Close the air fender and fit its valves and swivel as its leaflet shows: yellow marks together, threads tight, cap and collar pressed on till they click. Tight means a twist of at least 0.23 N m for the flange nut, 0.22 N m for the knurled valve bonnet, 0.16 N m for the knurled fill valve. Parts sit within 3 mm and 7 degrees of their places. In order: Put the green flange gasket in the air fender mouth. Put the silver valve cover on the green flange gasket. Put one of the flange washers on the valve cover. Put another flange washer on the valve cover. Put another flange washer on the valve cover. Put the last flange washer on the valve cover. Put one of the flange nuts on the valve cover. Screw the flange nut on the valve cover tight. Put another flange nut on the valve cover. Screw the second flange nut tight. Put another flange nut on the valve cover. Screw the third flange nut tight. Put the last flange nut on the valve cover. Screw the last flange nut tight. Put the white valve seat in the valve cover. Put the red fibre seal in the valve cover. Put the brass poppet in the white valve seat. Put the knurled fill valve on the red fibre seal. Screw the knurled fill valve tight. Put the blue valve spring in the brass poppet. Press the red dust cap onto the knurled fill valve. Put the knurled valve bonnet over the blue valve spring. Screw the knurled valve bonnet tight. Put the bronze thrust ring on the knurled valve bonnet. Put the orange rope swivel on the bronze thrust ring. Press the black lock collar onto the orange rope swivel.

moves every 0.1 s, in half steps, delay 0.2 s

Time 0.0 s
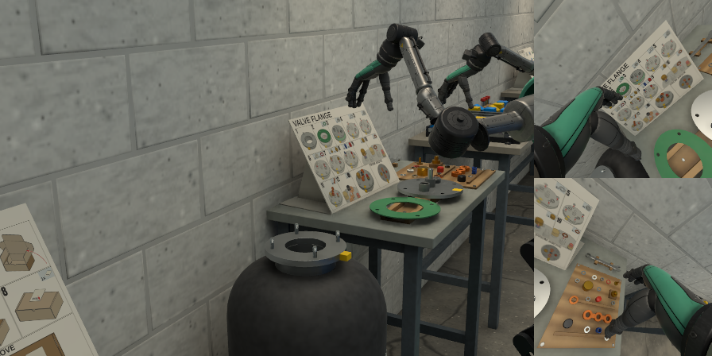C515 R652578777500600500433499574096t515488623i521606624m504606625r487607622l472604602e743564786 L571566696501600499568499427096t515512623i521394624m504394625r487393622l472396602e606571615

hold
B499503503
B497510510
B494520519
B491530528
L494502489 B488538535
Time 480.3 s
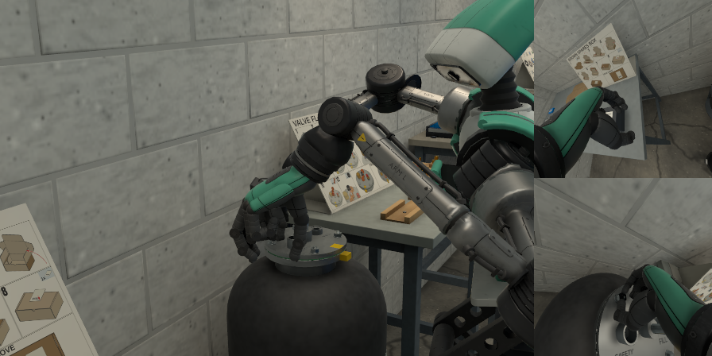C515 R499631608499600500449499586005t518532607i519559609m507544574r490540566l479539560e570547636 L501583463501600501599499484044t515483625i524424625m506423625r490460566l478461560e579578410

Rt500502499i500496498l500500497
Rt500504498i501494497m500500497r500500497
R500500500500522500500i501493497m500500497r500500497l501501497
R500500500500562500500t500505498i501492497m500500497r500500497e463508460
R500500498500594500500m500500497r500500497l501501498
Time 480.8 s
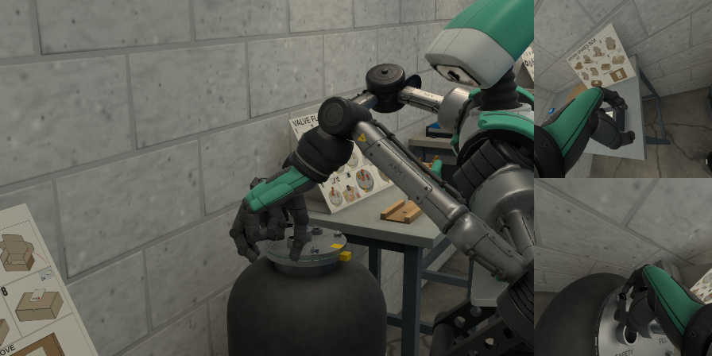C515 R498631608499600500449499586005t518532606i518560608m507544571r490540563l479539557e570547636 L501583463501600501599499484044t515483625i524424625m506423625r490460566l478461560e579578410

R500500498500606498500i502492496m500500497r500500497l500500498
R500502498500606498500
R500502498500606500500t501505497m500500497r500501498l500500498
R498502498500606500500
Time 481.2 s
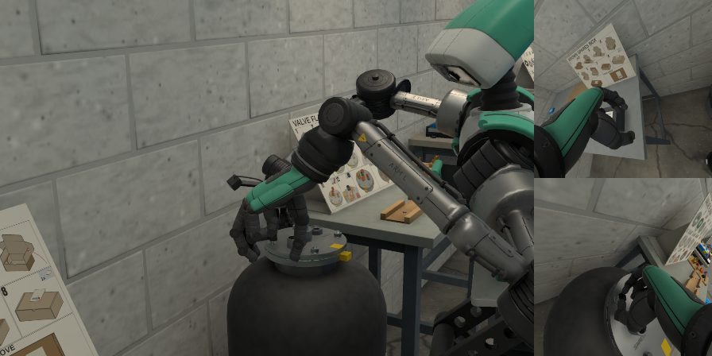C515 R499631608499600500503500600005t517532607i518559609m507544567r491540560l479540554e562550627 L501583463501600501599499484044t515483625i524424625m506423625r490460566l478461560e579578410

R498502500500608500500
R498502500500608500500m500501498r499501498l500501499
R498502500500606500500
R498502500500606500500
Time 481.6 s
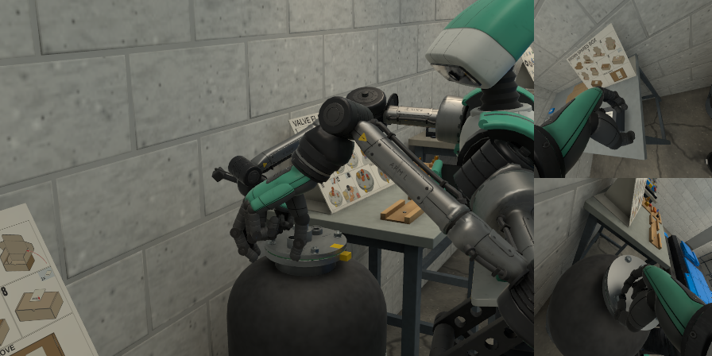C515 R499631608500600500571500570005t517532607i519560609m507544564r491541558l479540552e555559617 L501583463501600501599499484044t515483625i524424625m506423625r490460566l478461560e579578410

R498502502502606500500
R498502502502606500500t501505497r500502499l500501499
R498502502500608500500
R497502504500608502500
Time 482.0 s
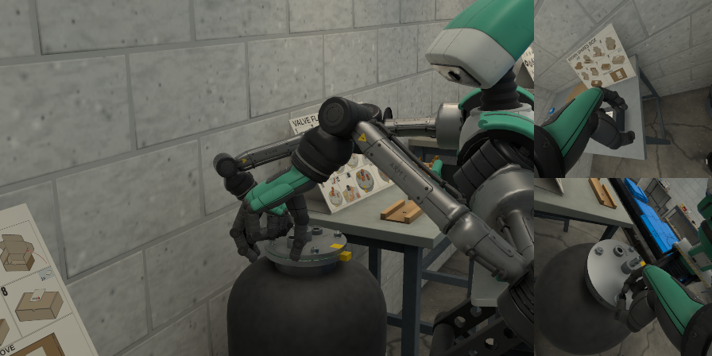C515 R499631607500600501600500502005t517532607i519560609m507545563r490541556l478541551e553567611 L501583463501600501599499484044t515483625i524424625m506423625r490460566l478461560e579578410

R499502504500608502500
R499502504500606502500e555492601
R499502504500608500500
R499502504500608500500
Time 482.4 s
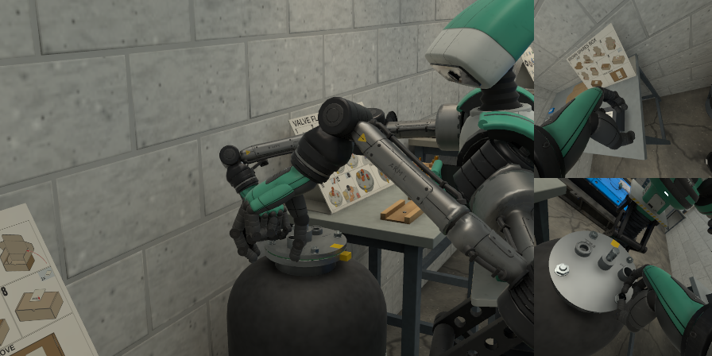C515 R498631607500600501574500433005t518532607i519560609m507545563r490543556l478542551e557570621 L501583463501600501599499484044t515483625i524424625m506423625r490460566l478461560e579578410

R501502504500608502500
R501502504500608502500
R501502504500608502500
R504500503498584502500
